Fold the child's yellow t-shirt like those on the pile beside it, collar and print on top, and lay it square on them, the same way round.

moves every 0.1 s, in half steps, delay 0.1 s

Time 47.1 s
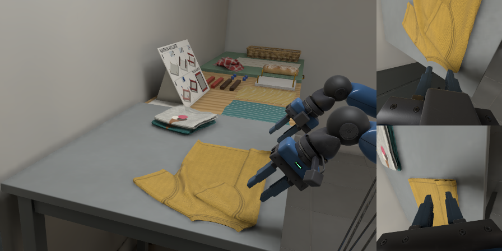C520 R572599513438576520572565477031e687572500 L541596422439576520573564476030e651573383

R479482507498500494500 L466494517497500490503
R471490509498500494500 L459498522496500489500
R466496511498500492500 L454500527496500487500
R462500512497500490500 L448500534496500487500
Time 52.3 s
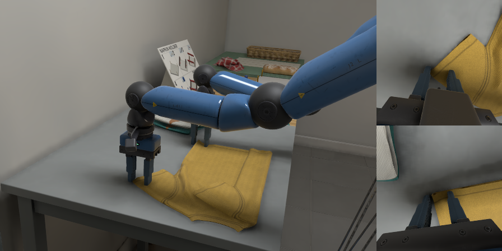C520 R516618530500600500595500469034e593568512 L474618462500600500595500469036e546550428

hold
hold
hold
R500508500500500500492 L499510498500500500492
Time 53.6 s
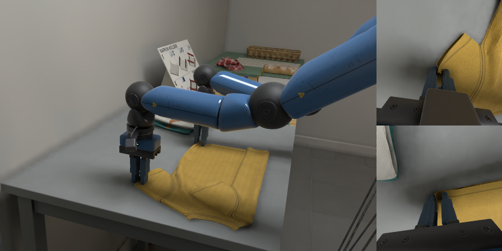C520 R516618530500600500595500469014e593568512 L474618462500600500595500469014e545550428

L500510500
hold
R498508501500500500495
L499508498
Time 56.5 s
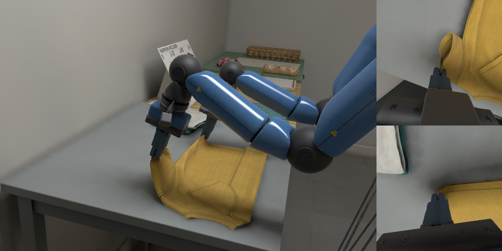C520 R520610529471595509591531471003e611578508 L485595458471595509591530471002e568571419

R517488494506500517500 L553474483505500515500
R519492494505500515500 L557478482505500515500
R519494494505500515500 L559482481505500515500
R521494493505500515500 L561488480505500515500
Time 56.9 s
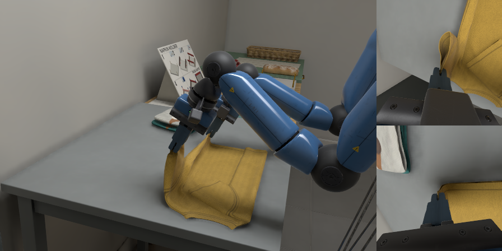C520 R523607528459590513586543472003e621581505 L497589454459590513586543472002e581578414

R522496495505500515500 L563496480505500515500
R522498495504500513500 L563502480504500513500
R521502493504500511500 L559508481504500511500
R519504494504500511500 L557514482504500511500
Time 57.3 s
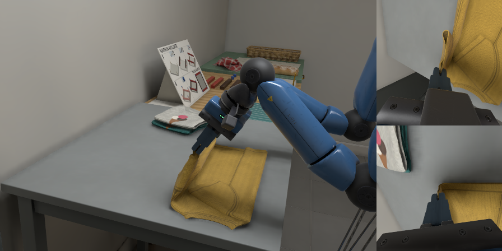C520 R528606527449585516581553474003e632583503 L511587450449585516580553474002e597583405

R517504494504500511500 L555520482504500511500
R517506494503500510500 L551524483503500510500
R515506495503500510500 L546526485502500508500
R513508496502500508500 L542530486502500508500
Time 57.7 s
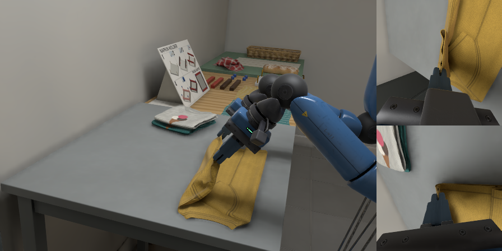C520 R533608525442579518575561476003e643584500 L525592445442579519575561476002e618583392

R511510496502500506500 L536534488502500506500
R510510499502500506500 L530536490502500506500
R508510499502500506500 L525536492
R508510498 L521534493501500504500
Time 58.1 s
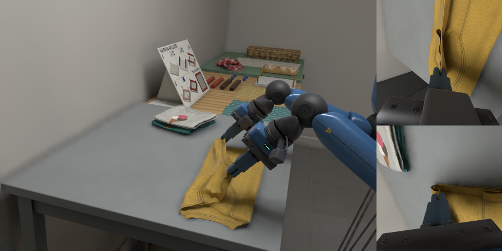C520 R535610525438576519573565477003e648584500 L532599443438576520573565477002e626581384

R506510498501500502500 L515534495
R504508499 L511532496501500502500
R504508499501500502500 L510530497
R502508499 L506526498
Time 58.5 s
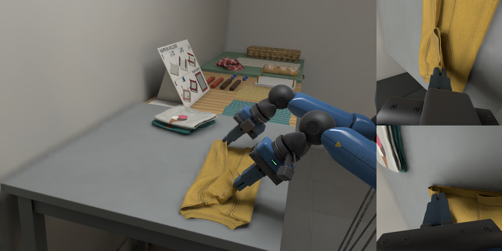C520 R536612524437575520571566477003e650584499 L535606442437575520571566477002e632579379

R500508500 L504524499
R500506500 L502520499
L500512500
hold
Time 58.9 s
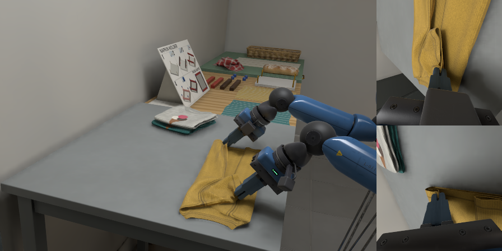C520 R536613524436575520571567477003e651583499 L536612442437575520571566477002e633578377

hold
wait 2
R506500498
R511500496500500500519 L500500500500500500519
R510498497
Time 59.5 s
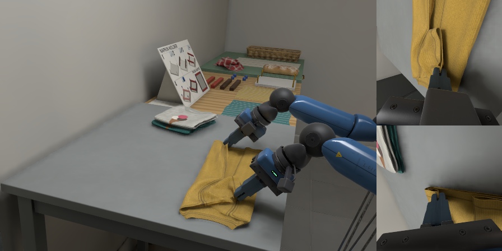C520 R537614524436575520571567477003e652583499 L536612442437575520571566477002e633578377

hold
hold
hold
hold
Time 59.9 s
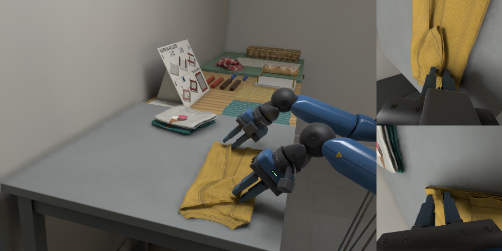C520 R538613524436575520571567477022e653583499 L536612442437575520571566477021e633578377

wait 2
R502498499 L502498499
R508490499500502500500 L511490496501500502500
R514480498503502501503 L523480493501500502503
R517476494 L525476492501500502500
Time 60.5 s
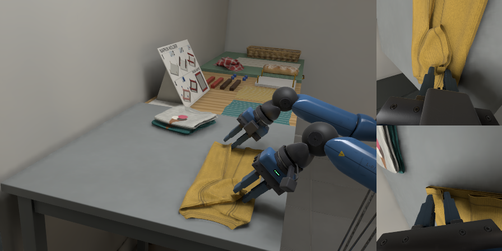C520 R539612524436574520571567477022e654583499 L538611441436574520571567477021e634578376

R518476492500500500504 L519476494501500502504
R517478494 L511478496500500500500
R515480495499500498506 L506478498
R515480495497504499500 L501476502497504499500
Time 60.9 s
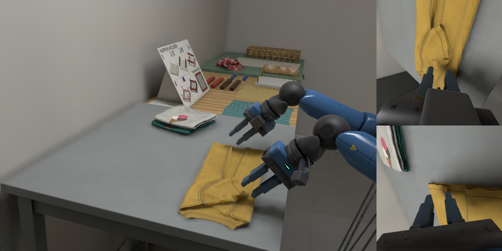C520 R543607522436574521571567477028e657583498 L542606440436574520570567477025e635576373

R518480496493508498500 L498476507492506496503
R518480496489512497500 L494476513487510494500
R518480496484516497500 L491478518484516490500
R518486496482518497500 L488482521484518488500
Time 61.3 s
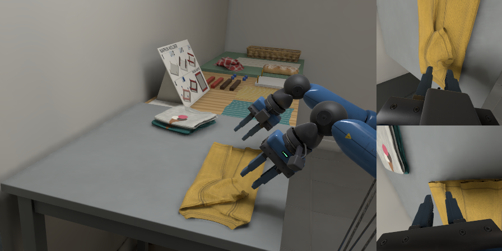C520 R547602521439577520570564468028e658583498 L541600442440578519571563468028e632578376

R516492497482518495503 L487488523482518489500
R516496497484520495500 L486496528482518491500
R518500496484520495504 L488500533484518490504
R517502494484520495500 L486502540484520488500
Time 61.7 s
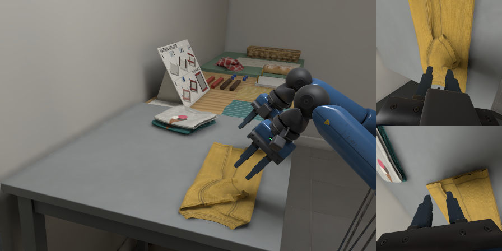C520 R551601520445581519565556449032e657583498 L538598447449584516570552450028e622582386

R518502496484520497500 L484504549484522488505
R518504496484522495500 L482504556484524488500
R518506496484524495503 L482504561483524487500
R515504495484524495500 L482504567485524486500
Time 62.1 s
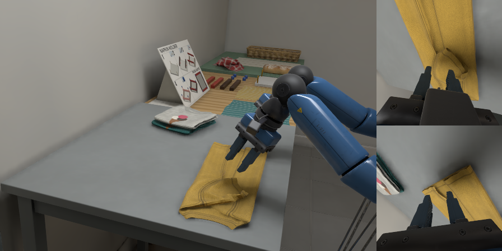C520 R555601519450585517557547432035e657583498 L534599459459590513564538433033e609584399

R517504494484524495500 L482504569485526486500
R516504497484524495500 L485504570487528487500
R516506497484524495500 L485504572487526487503
R513506496486524494500 L487504569487526487500
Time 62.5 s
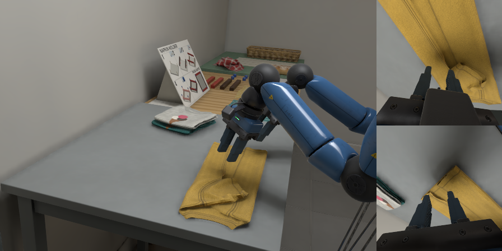C520 R559603518457589514543534416035e656583498 L530601476473596508550521416033e593580417

R511506496486526494500 L490504566490526489500
R510504497486526494500 L494504565493526490500
R508504498487524494500 L495504563493526490500
R506506498487524494500 L498504559493524492500
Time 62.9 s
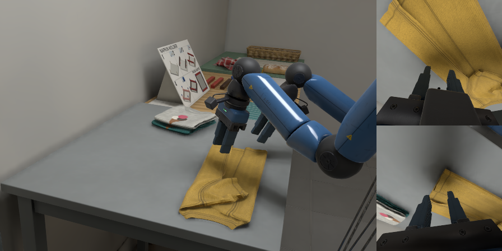C520 R561604518463592512528524407035e654583499 L528602489482598506535512407036e586576427

R506506498487524494500 L500504559496524493500
R506506498487524494500 L500506559496524493500
R504506499490524495500 L503506560496524493500
R504506499490526495500 L505506559496524493500
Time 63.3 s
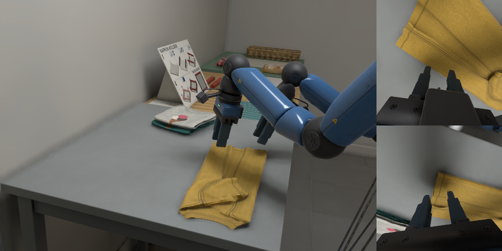C520 R562605517470595510511514402035e651583499 L528603503489599504518506402036e580569437

R506506498489524493500 L505508559496524495500
R504506499492524494500 L505508555498524494500
R502506499492522494500 L505506549498522494500
R502506499492520496500 L505506542499518496500
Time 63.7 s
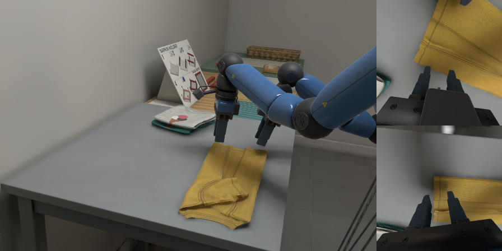C520 R563607517476597508492507401035e649584499 L529605515494600502499502400036e577562447

R504504499494518496500 L507508535499516496500
R504504499494516496500 L507508529499516496500
R502504499495514497500 L505506523499514496500
R500502500497514497500 L504506520499512498500
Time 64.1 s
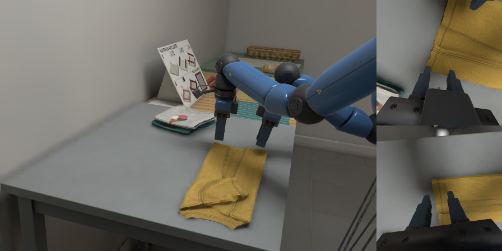C520 R563608517480598507479502402035e647584500 L531607523498600501486501401036e574555454

R499502498497512497500 L506506517499510498500
R499502498497510499500 L504506513499508498500
R502502499497508499500 L503506510499508498500
L502502506
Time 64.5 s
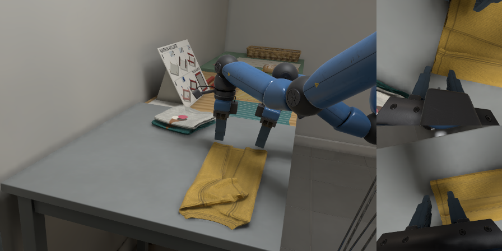C520 R563609517482598506470501404035e645584500 L532609526499600500479500402036e573551458

R500500500
hold
hold
R502504499497500499503 L499506498
R502510499495500497500 L501512497498500501500
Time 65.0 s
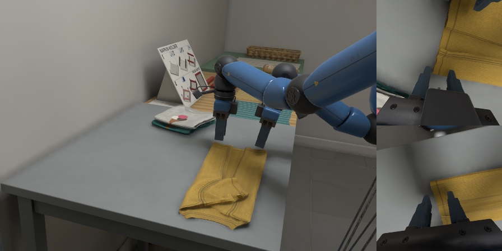C520 R563609517483598505470500405035e645584500 L532609527500600500478500402036e573551458

R502516499494500496500 L501516497494500500500
R504518499494500494504 L499518498494500502503
R504520499491500492500 L499518498494500502500
R504518499491500492500 L501518496
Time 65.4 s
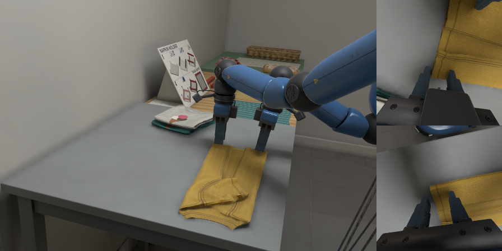C520 R564613517487599501469496405039e645584500 L532613526499600497478496403036e573549459

R504516499494500494500 L499514498496500501500
R502512499494500496500 L499514498496500501500
R500506500 L500506500
hold
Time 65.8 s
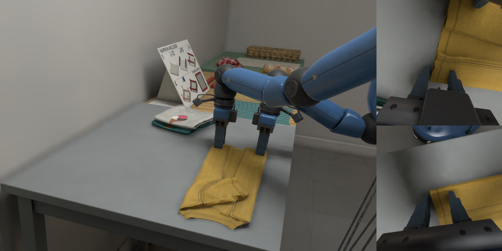C520 R565616517491599495469493405039e643584500 L532616526498600494478493403039e573547461

hold
L501500497
R499502498 L499502498
R499504498 L500506500
R500504500 L500508500
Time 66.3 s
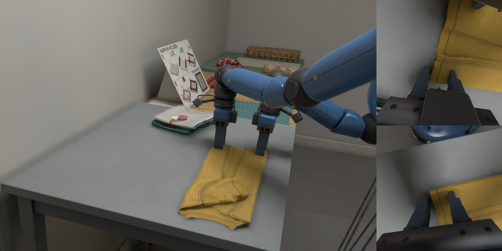C520 R564616517491599495469493405039e643584500 L532616526498600494478494403039e573547461

R502502499500500500493 L500508500500500500492
hold
R500500500
hold
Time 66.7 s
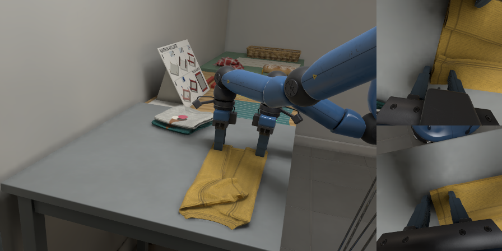C520 R565617516491599495469493405034e643584500 L532617526498600494478493403038e572547461

R498502501 L500504500
R498504501
R500504500 L502506499500500500500
R500504500
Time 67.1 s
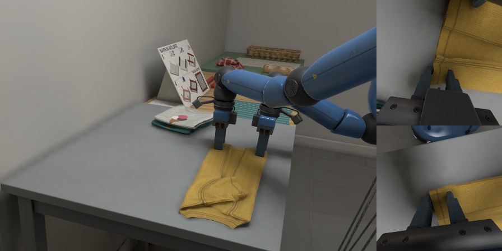C520 R564617516491599495469493405032e643584500 L532617526498600494478493403032e572547461

L500506500
R500504500 L500508500
hold
hold
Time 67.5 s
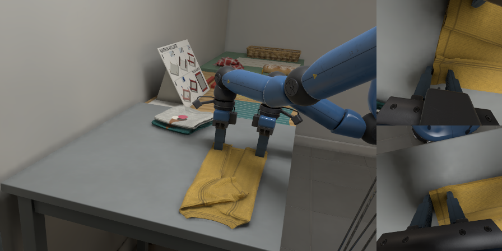C520 R564617516491599495469493405032e643584500 L532618526498600493478493403032e572546462

R498506501
hold
R500504500
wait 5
R498506501
hold
hold
R500504500
hold
hold
R500506500
hold
hold
L500510500
hold
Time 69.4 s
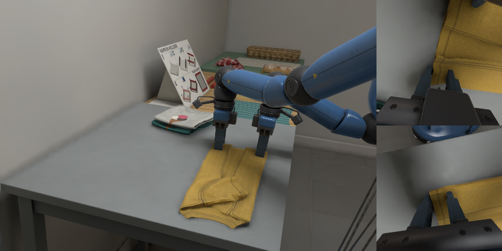C520 R564617516491599496469493405032e643584500 L532618526498600493478493403032e572546462

L502508499
hold
L500508500
hold
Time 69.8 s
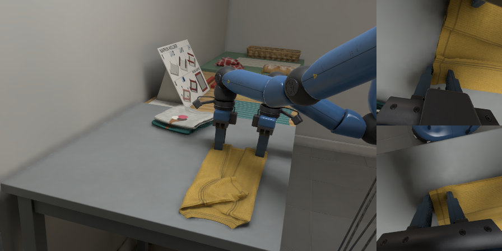C520 R564617516491599496469493405032e643584500 L532618526498600493478493403032e572546462

hold
R498504501
hold
R500506500
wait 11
R498508501500500500490 L500510500500500500490
R500506500500500500490 L500508500500500500490
R500506500500500500490 L502508499502500499490
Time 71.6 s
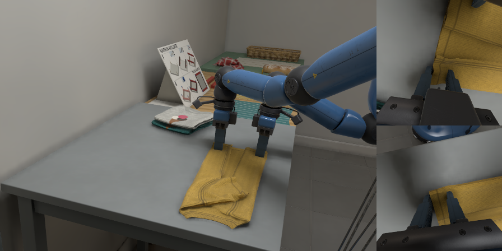C520 R564617516491599496469493405032e643584500 L532618526498600493478493403032e572546462

hold
hold
L500510500
R499506503500500500493 L500510500499500498493
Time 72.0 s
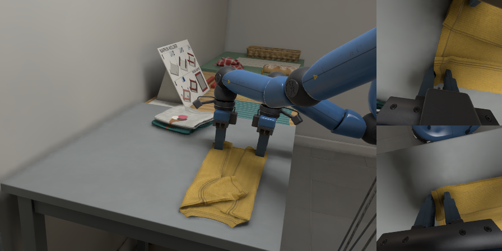C520 R564617516491599496469493405022e643584500 L532617526497600494478493403022e573547461

L500508500
hold
hold
hold
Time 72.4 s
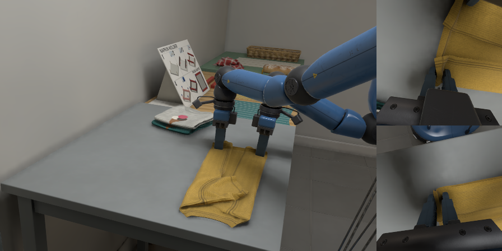C520 R564617516491599495469493405016e643584500 L532617526498600493478493403016e572546462

hold
R501506502500500500492 L500510500500500500492
hold
hold
L502510499
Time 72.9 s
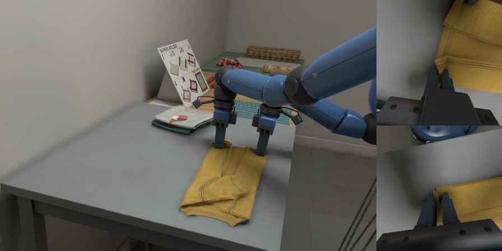C520 R564617516490599495469492405016e643584500 L532617526498600493478493403010e572546462

L502508499
hold
R499506503502500499495 L502510499501500497495
R501506502502500499495 L502510499502500499495
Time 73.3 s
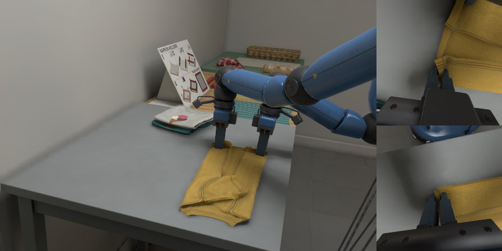C520 R564617516490599495469492405010e643584500 L532617526498600493478493403010e572546462

L500510500500500500495
hold
L502508499
hold
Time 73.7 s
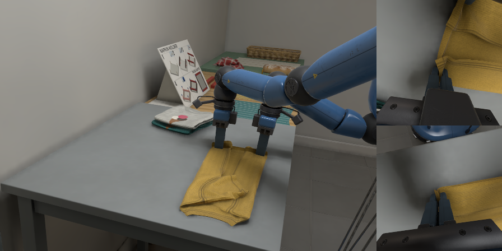C520 R564617516490599496469493405008e644584500 L532617526498600494478493403007e572546462

hold
L501510497
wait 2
R497496499501502502500 L499498496504500499500
R497484497501502504500 L500484494508502499500
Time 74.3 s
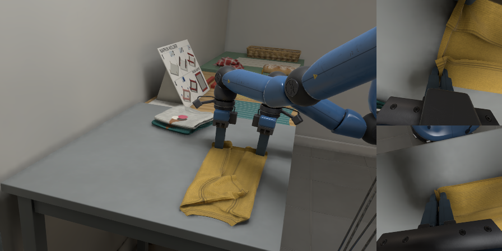C520 R564617516490599496469493405007e644584500 L532617526498600494478494403007e573546462

R498476492502500506500 L499476490513500500500
R498472488503500510500 L498472488513500500500
R498470486503502510500 L498470486513500500500
R498470486501502510500 L498470486513498502500
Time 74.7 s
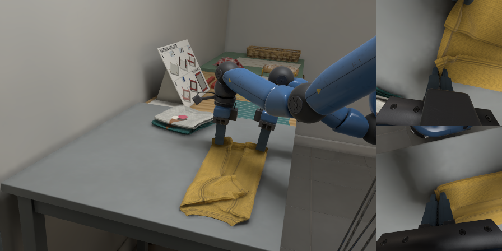C520 R564612514484599497469493405006e645584500 L531612524498600503478502403006e575555455

R495472485501500510500 L494472483513498502500
R494472481501500510500 L494472481513498500500
R493470477503500510500 L495470478515498500500
R494470475503502510500 L494470475515498501500
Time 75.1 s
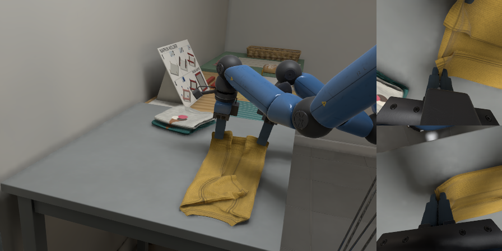C520 R563605511477597499469491405006e647584500 L530605520497599513479512403006e576561448

R493470471501502510500 L493472471513496502500
R492470469501500510500 L493472471515496500500
R491472467501500510500 L490472468515496500500
R488474464501502510500 L488474464515496500500
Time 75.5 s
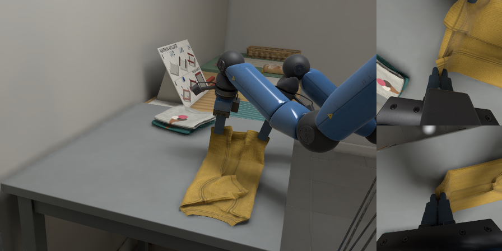C520 R561598503469595501469491405006e647584500 L528598512495596526482525405006e578568438

R487474460503502510500 L490476461514496498500
R488474458502500508500 L489476459514496498500
R488478456500500506500 L486478458514496498500
R487480454500500506500 L487480454514496498490
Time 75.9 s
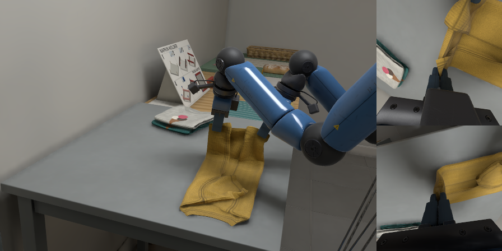C520 R558593495463593503469490405006e645584501 L526593505495593535485534407006e578571432

R487482454502500506500 L487482452514496498500
R486482450500500506500 L487484452514494498500
R485486448499500504500 L486486450513494496500
R485488448501500504500 L485488448513496496500
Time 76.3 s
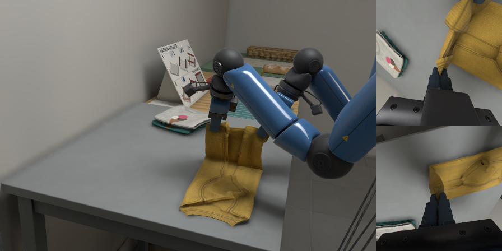C520 R555589484459591503469490405006e641584500 L523589494496589545489544411005e579575424

R485492448 L485492448511496494500
R485494446 L485494448511496494500
R485496446 L483496447511496494500
R485498446 L485500446511496494500
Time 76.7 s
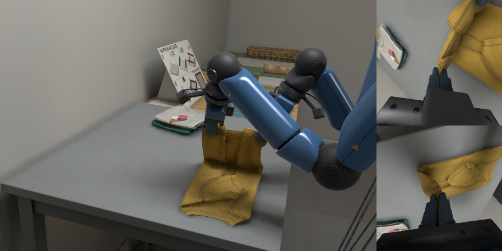C520 R552587472458591504469490405006e634583497 L519587482498585553494553415005e580577416

R487502445 L485502448510498493500
R487504445499500498500 L485504448508498493500
R485506448499500496500 L485508448508498493500
R486508450499500496500 L486510450508498493500
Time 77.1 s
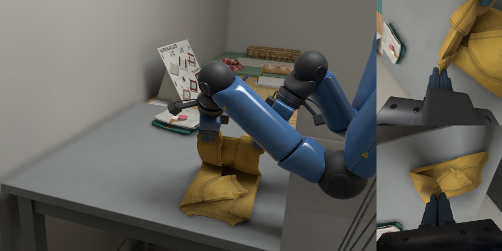C520 R548588460459591504469490406006e628582492 L516588470501581559498559419005e581578410

R487512452499498496500 L487512452506498494500
R487514454498498494500 L487514454506498492500
R488516458498500492500 L488516458506500492500
R489518459498500492500 L487518460506500494500
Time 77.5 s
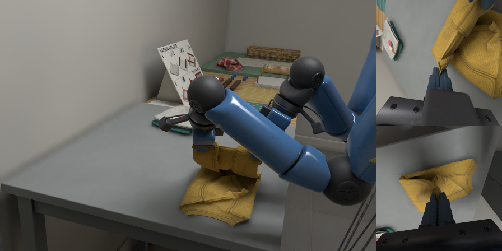C520 R545591450463593503469491405006e622580487 L513591459505577563503563423005e581579405

R489518459498498492500 L488520462504500492500
R490520461498498492500 L490522463502500493500
R491522467499500492500 L491522465502500493500
R492522469499500492500 L492522469504502492500
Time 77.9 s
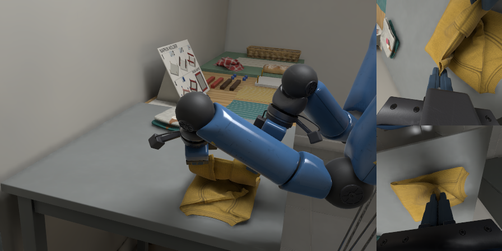C520 R543595441469595502469492405006e618578482 L510596451509575566506565425005e580579402

R493522471497498490500 L491522473503502495500
R492524475497498490500 L492524475501502496500
R493524479497500490500 L495526477500502494500
R496524480497500490500 L496526480500502494500
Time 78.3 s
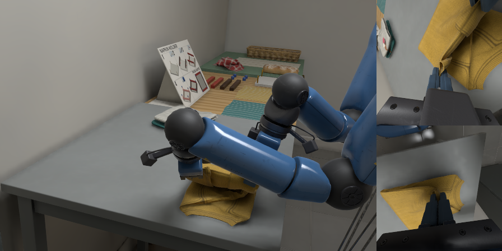C520 R541601435476597501469493405006e614576479 L509601445514573567508567426005e578578400

R496524482499500490500 L494524483500502494500
R495524485499500492500 L495522485501502496500
R496522487498498492500 L498522486501502496500
R499522490497498490500 L499524490499502496500
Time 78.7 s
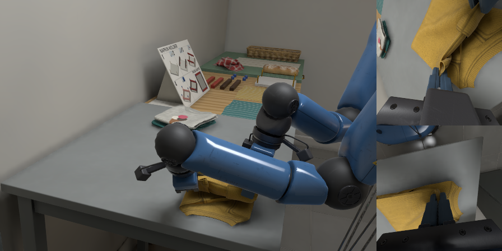C520 R540606431483598500469494405006e611575477 L508606441518572567510567426005e576577399

R499522492497500490500 L498522492499504496500
R498520494498500492500 L498520494499504496500
R499510496
L500502500
